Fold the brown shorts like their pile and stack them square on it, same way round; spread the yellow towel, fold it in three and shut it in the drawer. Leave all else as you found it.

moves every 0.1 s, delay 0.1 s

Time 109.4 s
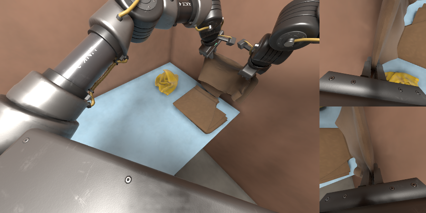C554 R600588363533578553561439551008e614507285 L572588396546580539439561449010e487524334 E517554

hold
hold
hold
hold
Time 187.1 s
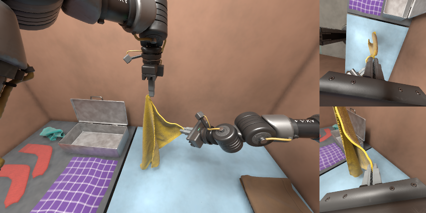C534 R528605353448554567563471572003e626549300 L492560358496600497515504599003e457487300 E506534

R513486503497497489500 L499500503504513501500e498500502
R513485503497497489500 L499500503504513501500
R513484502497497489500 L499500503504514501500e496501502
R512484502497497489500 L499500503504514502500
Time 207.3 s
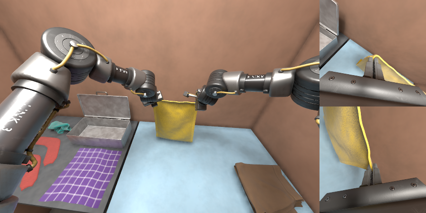C534 R557599400507567574507425566003e595527312 L492600406508566574594470517003e445517327 E506534

R498525476497500500500 L498524476497500501500
R498523475497500500500 L498523475497500501500
R498523476497500500500 L498524475497500500500e493515507
R498524476497500500500 L498525476497500500500e491517508
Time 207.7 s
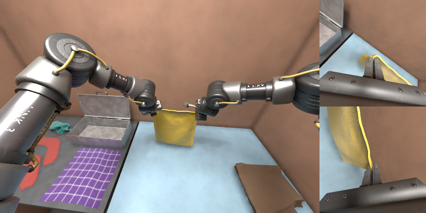C534 R556609391507569572507428569003e597530312 L491610396507570571594471518003e444520327 E506534

R497525477497500500500 L497524477
R497524477497500500500 L497524477498500500500
R498525476497500500500 L498525476497500501500
R498523475497500501500 L498524476497500501500e497519506
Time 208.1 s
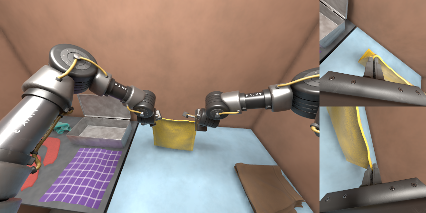C534 R555619381507572569507431572003e598534313 L491620386507572569594472519003e442525330 E506534

R498524475 L498524475497500500500e495522507
R498525476497500500500 L497524476497499500500e498520506
R497524477497500500500 L497524477497500500500e505515504
R497524476497500500500 L498525476497500500500e505517504
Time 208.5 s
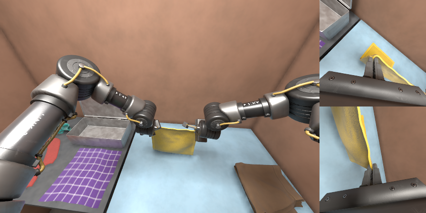C534 R554629371506574567508433574003e598539315 L489629377507575566594473521003e441533332 E506534

R498524476497500500500 L498524476498500500500e498525506
R498524476497500500500 L498524476498500501500e499525505
R498524477497500500500 L497524477498500501500e504521503
R497524477e500523503 L498524477497500500500e505521502
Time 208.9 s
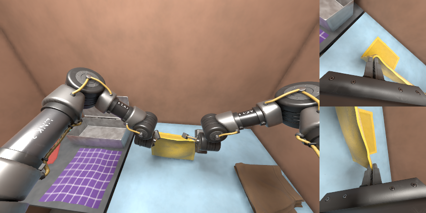C534 R553639362506577564508436576003e596545316 L488640367506577564594474522003e442542334 E506534

R498523477498500500500e501526502 L498523477e500528504
R498524476498500500500 L498524477498500500500e501530504
R498525477498500500500 L498525477498500501500
R497525477497500500500 L498525476498500501500
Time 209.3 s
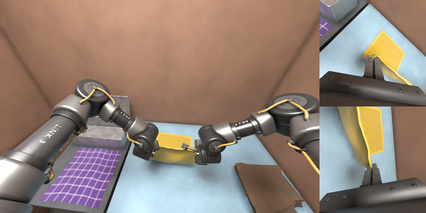C534 R552649352506579562508438578003e596554317 L488649358506579561594475522003e443552336 E506534

R497524477497500500500 L498524476498500500500
R498524477 L498524477498500500500
R498525476498500501500e502531497 L497524477498500500500
R498524477497500501500e503531495 L497524477497500500500
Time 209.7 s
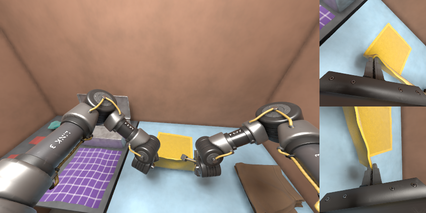C534 R551659343506580559508441580003e593563318 L487659348506581559594476523003e447560335 E506534

R498524476e500529497 L498524476
R498523477498500500500 L499524477498500501500
R498524476498500500500 L497524477498500501500
R498524477497500500500 L497524477498500500500
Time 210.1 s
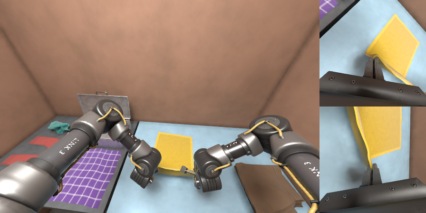C534 R550669333505582557508443582003e593575317 L486669339506582556595477523003e451570334 E506534

R497524477 L497524477498500500500
R497524477498500500500 L498524477498500500500
R498524477498500500500 L498524477498499500500
R498524477497500500500 L498524477498500500500
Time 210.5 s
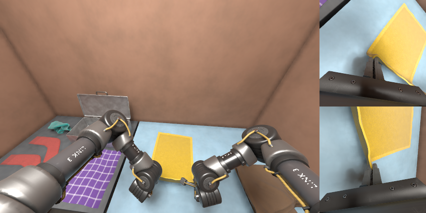C534 R549679324505584554508446583003e590585315 L485679329506584554595478524003e454580331 E506534

R498522478e504530487 L498522478498500500500
R498514486e508523489 L499514486
R500506494 L500505495499500501500
hold
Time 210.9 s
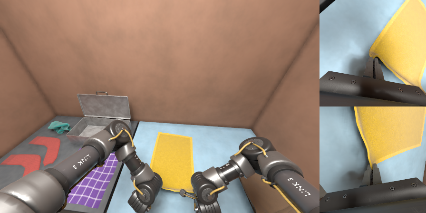C534 R548687316505585552508448585003e590596311 L484688321506585552594479525003e457589328 E506534

R500500500 L500500500
R500499500499500500500
hold
hold
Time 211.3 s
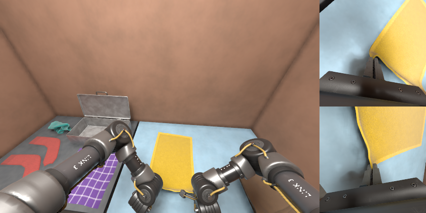C534 R548688315505585552508448585003e591596311 L484688321505586551595480525003e457590328 E506534

R500500500
hold
L499501502
hold
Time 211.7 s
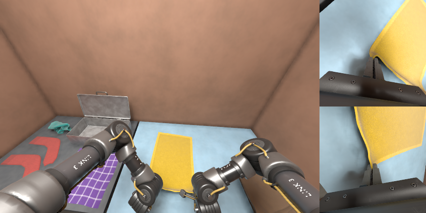C534 R548688316505585552509448585003e591596311 L484688321505586551595480525003e457590328 E506534

hold
hold
hold
E498507
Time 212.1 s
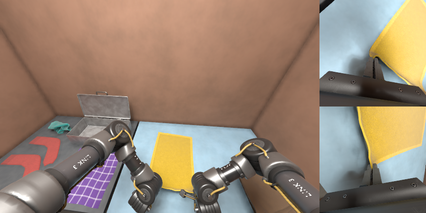C534 R548688316505585552508448585003e591596311 L484689321505586551595480525003e456589328 E506534

E493528
E486557
E480580
E479582
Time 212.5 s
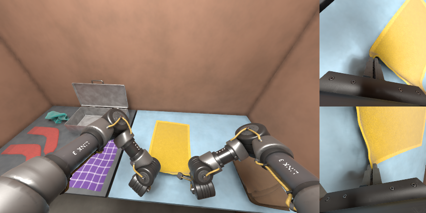C542 R545685318503585552506448585003e588593315 L481686322503586552594480528003e453587328 E504542

E485561
hold
hold
hold
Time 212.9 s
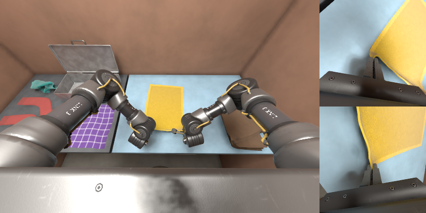C556 R540680324500585552500448585003e582588323 L475681323500586552592480534003e447582328 E500557

hold
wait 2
R500502497 L500502496
R500504494 L501504492499501500500
R500505492 L501505490
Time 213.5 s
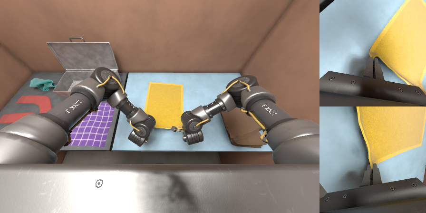C557 R539680324500585552500448585003e582588324 L475681323500586552592480534003e447582328 E500557

R501505492 L500505490499501500500
R501506492 L500505490499501501500
R501506492 L500505490499501501500
R501506492 L500505491499501501500
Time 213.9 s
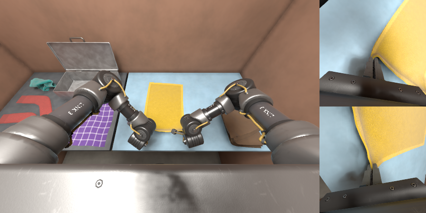C557 R540683321500585552500448585003e582591322 L475684319500586550592481533003e448585326 E500557

R501505492 L500505491
R500505492 L500505490499501501500
R500505492 L500505489498501501500
R500505492 L500505490
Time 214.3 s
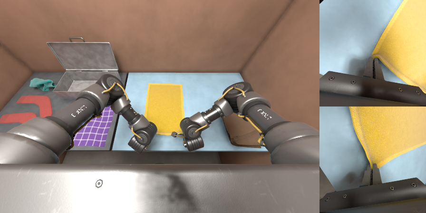C557 R540685318500585552500448585003e581595321 L475686315500587549593482532003e450588325 E500557

R501505493 L500505491499501500500
R500503495 L500503494
hold
hold
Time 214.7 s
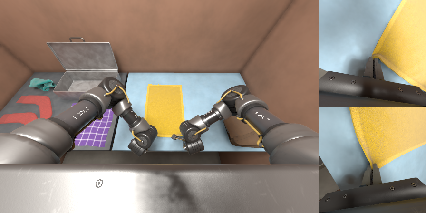C557 R540687315500585552500448585003e580597319 L475687312500588548593483531003e451590324 E500557

R500500500
hold
hold
L500500500
R500500500500500500522 L500500500500500500522
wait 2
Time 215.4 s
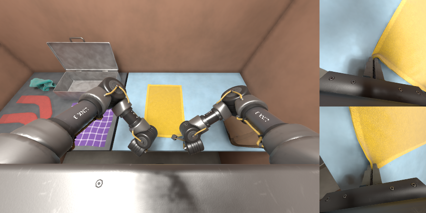C557 R540687315500585552500448585003e580598319 L475687312500588548593483531003e451590324 E500557

hold
hold
hold
R500500500500500500515 L500500500500500500515
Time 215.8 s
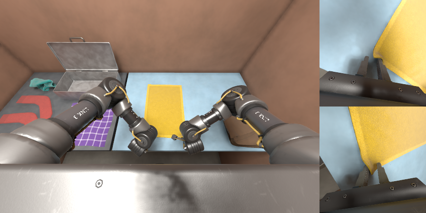C557 R540687315500585552500448585025e580597319 L475687312500588548593483531025e451590324 E500557

hold
hold
hold
R500497498499500500504 L500498499499500500504
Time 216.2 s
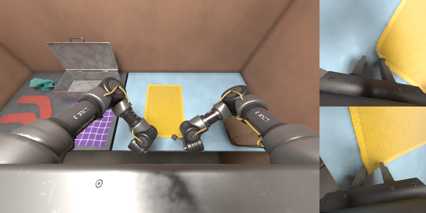C557 R540687315500585552500448585040e580597319 L475687312500588548593483531040e451590324 E500557

R500492496496500500500 L499492498497500500500
R501489495495500500500 L497488498496500500500
R501487496494500500500e500487507 L497486498495500500500
R501487495494500500500e497483510 L497486498495500500500
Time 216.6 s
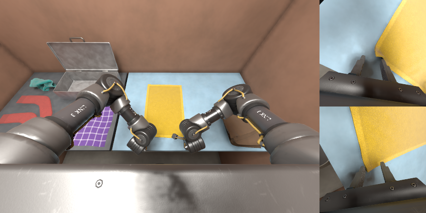C557 R540684313500588548500452588044e581596320 L474684311500590544594484532044e449588325 E500557

R501486495494500500500e496480511 L497486498495500500500
R503487497494500500500e501480508 L495486499495497500500
R505488502494500500500 L494487503495491498500
R507488506494500500500 L493488507495486497500
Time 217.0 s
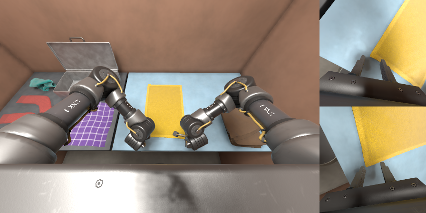C557 R541678312500592540500460592044e581589324 L473678311499593538593486535044e446581328 E500557

R507488507494500500500 L493488509495483497500
R507488507494500500500 L493488508495483497500
R507488507494500500500 L492488508495483496500
R507488507494500500500 L491488507495483496500
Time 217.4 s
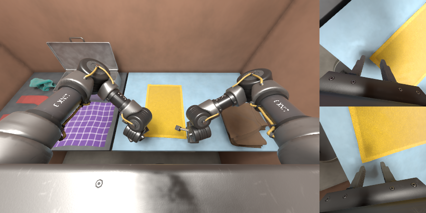C557 R544673315500595532500468595044e589581325 L470673314496595530581486557044e439575330 E500557

R507488507494500500500 L491488508495483497500
R508488507494500500500 L493488508495483497500
R507488507494500500500 L493488508495484497500
R507487507494500500500 L493488508495484497500
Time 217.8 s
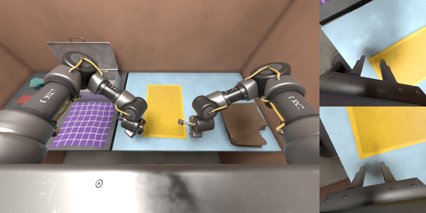C557 R547669318500597524500476597044e597574325 L467669317494597522564487575044e430569332 E500557

R507487507494500500500 L492488508495483497500
R508488507494500500500 L492488508496483497500
R508488507494501500500 L493488508495483496500
R507488508494501500500 L493487508495483496500
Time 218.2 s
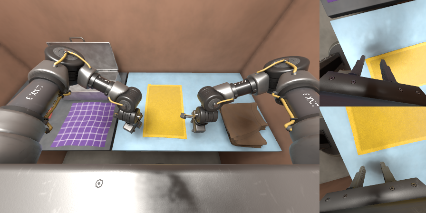C557 R550663321500599516500484599044e603568324 L464664320494599514544490589044e422564332 E500557

R507488507494500500500 L493487508495484497500e482486498
R507488507494500500500 L493488508495484497500e483485498
R508487507494500500500 L493488508495483497500e482487497
R508487507494500500500 L493488507495483497500e480490496
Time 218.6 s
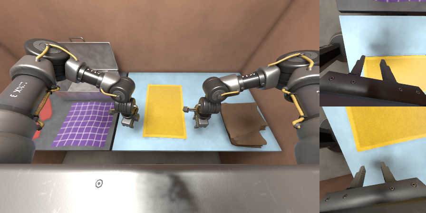C557 R553658324500600507500493600044e607562323 L461659324496600506521495598044e414559331 E500557

R507488507494500500500 L494487508495484497500
R506490506495500500500 L495490507496486497500
R503494503 L497494504
hold
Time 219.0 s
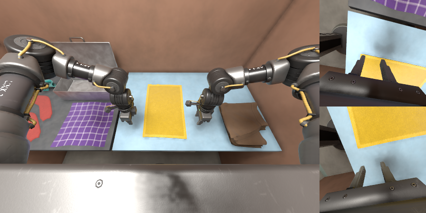C557 R556654326499600500500500600044e610557322 L459654327500600499500501600044e407555329 E500557

hold
hold
hold
hold
R500501500
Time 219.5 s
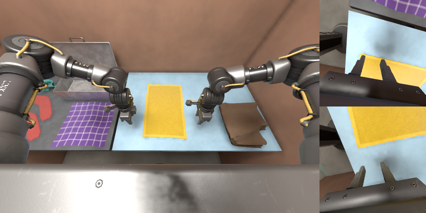C557 R556654326500600500500500600044e610557322 L459654327500600499500501600044e406555329 E500557

R500501501
hold
hold
hold
B502500500
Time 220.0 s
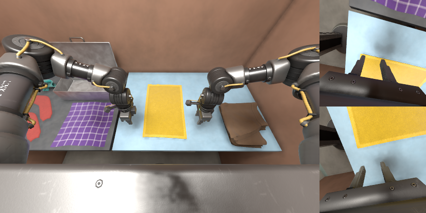C557 R556654327500600500500500600044e610557322 L459654327500600499500501600044e406555329 E500557

B512500500
B527500500
B542500500
B551500500
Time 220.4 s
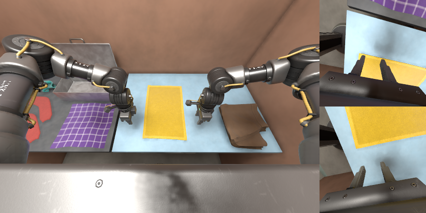C556 R556653328500600500500500600044e610557325 L459653328500600500500500600044e406555332 E500557

B556500500
B556500500
B550500499
B541500499
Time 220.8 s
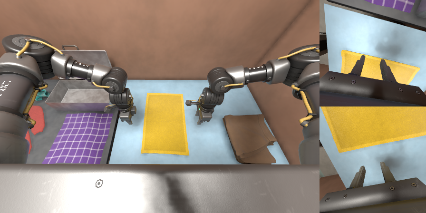C557 R556654326500600499500501600044e610557320 L459654326500600499500501600044e406555327 E500557

B528500500
R500499497 B513500500
hold
hold
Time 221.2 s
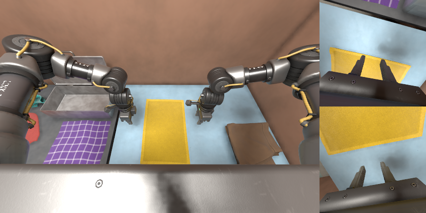C557 R556654326500600499500501600044e610557320 L459654326500600499500501600044e406555327 E500557

hold
hold
hold
hold
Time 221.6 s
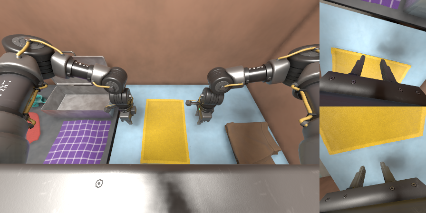C557 R556654327500600500500500600044e610557323 L459654327500600500500500600044e406555330 E500557

R500503500e500504500 L500504500e500504500
R500509498e500510500 L500509498e500510500
R500518498e500518500 L500518498e500518500
R500525500e499524500 L500524500e500524500
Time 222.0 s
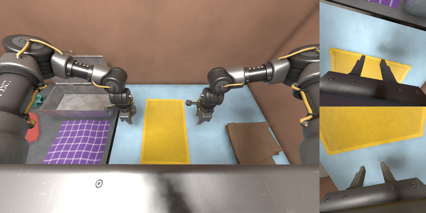C557 R556654327500600500500500600044e610557322 L459654327500600499500501600044e406555329 E500557

R500528501e500526500 L500528501e500527500
R500528501e500527500 L500528501e500527500
R500525500e500525500 L500525500e500525500
R500523499e500524500 L500523499e500524500
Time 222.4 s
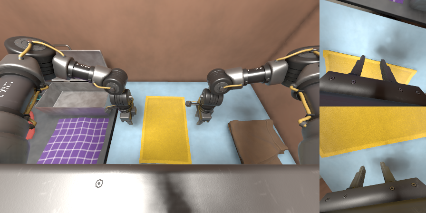C557 R556656326500600499500501600044e610558321 L459655326500600499500501600044e406556329 E500557

R500522499e500523500 L500522499e500523500
R500523500e500523500 L500523500e500523500
R500521501e500522500 L500522501e500521500
R500515501e501517500 L500515501e499516500
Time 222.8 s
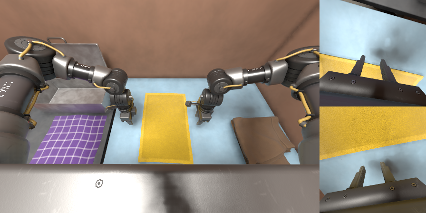C557 R556656327500600500500500600044e610558322 L459655327500600499500501600044e406556329 E500557

L500506500
hold
L500499499
hold
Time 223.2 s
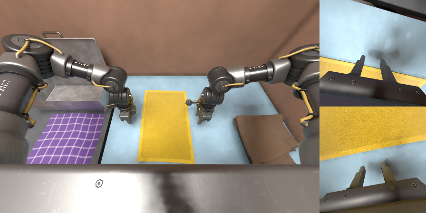C557 R556653327500600500500500600044e610557322 L459653327500600499500501600044e406554329 E500557

hold
R500501500
R498501509500500500496 L504501510500500500496
R494502526 L510502527
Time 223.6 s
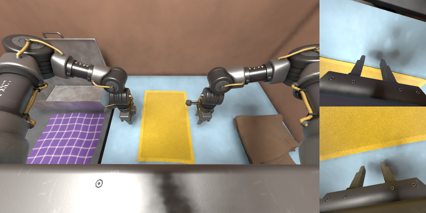C557 R556654327500600500500500600044e610557322 L459654327500600499500501600044e406555329 E500557

R491503539500501500500 L515502540500501500500
R490503544 L517503545
R491503542 L516503544
R491502539 L515503541
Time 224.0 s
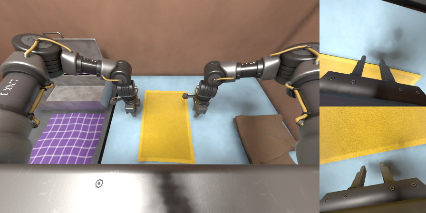C557 R553655340500600499501501600040e604557324 L464655340500600499501501600040e412555331 E500557

R492502536501501500500 L514502538501501500500
R492501535 L513502536
R492502534 L513502535
R492502532 L512502533
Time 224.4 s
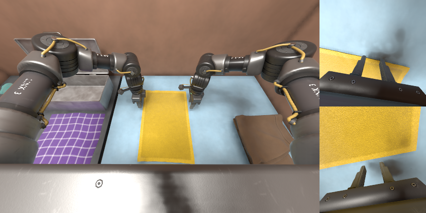C557 R550656356500600499502501600040e596558328 L470656357500600499502501600040e423556333 E500557

R493502530 L512502531
R494501528501501500500 L511502529501501500500
R494501525 L510501526
R495502523 L509501524
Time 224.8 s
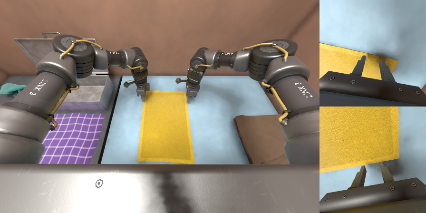C557 R547656368499600500502500600040e586559330 L474657370500600499502501600040e435558333 E500557

R495502521500500499500 L508501522
R496501519 L507502520
R496501517 L506502517500500500500
R497501514 L506501515
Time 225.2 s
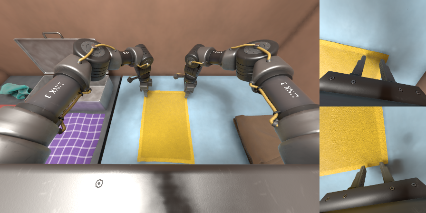C557 R545657377500600500503500600040e576560332 L478657379500600500503500600040e447561332 E500557

R497500511 L505500512
R498500508 L504500508
R499500505500501500500 L502500505
hold
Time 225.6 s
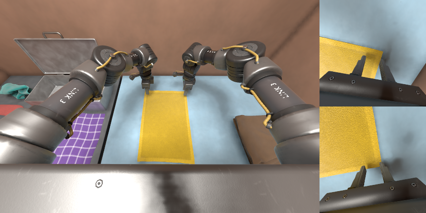C557 R543657382500600500503500600040e569562332 L480657384500600499503501600040e457564330 E500557

hold
hold
R499504499 L499505499
R499509498 L499509498
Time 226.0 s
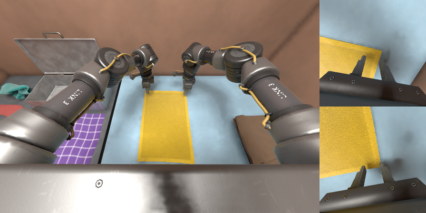C557 R543657382500600500503500600040e568562332 L480657385500600500503500600040e459565330 E500557

R498511498 L498511497
R498511498 L498510498
R498509498 L499509498
R499507498 L499508498
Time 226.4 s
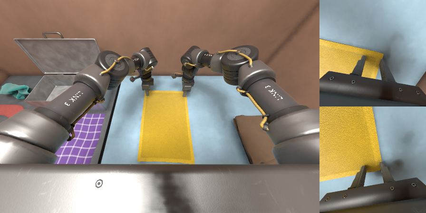C557 R543662381500600500503500600040e567565332 L479662384500600500503500600040e458567329 E500557

R500506498 L499506498
R500506499 L499506499
R500505499 L499504499
R500505499 L499504499
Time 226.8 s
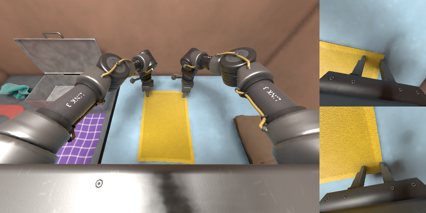C557 R542664381500600500504500600040e567566332 L479664383500600500503500600040e458569329 E500557

hold
R500505499 L500504500
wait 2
R500505499500500500494 L500504500500501500494
hold
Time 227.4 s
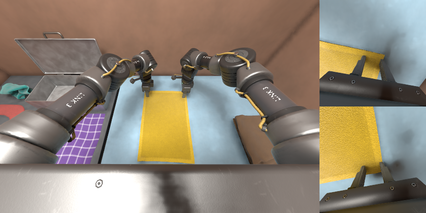C557 R542664382500600500504500600040e566567332 L479664384500600500503500600040e458570329 E500557

hold
hold
R500505499499500500494 L499504500500500500494
R500505498 L499504499
